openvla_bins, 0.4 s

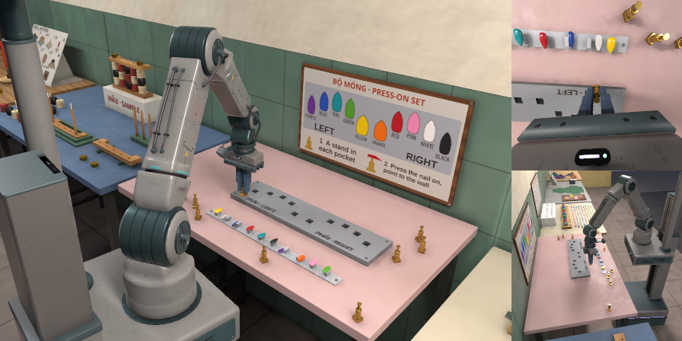R -36 50 1430, -1 89 45, -82 -26 51, 12. Base. Camera 1581, 1 -89 -45

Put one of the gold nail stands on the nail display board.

199 133 101 129 143 135 0 128 128 128
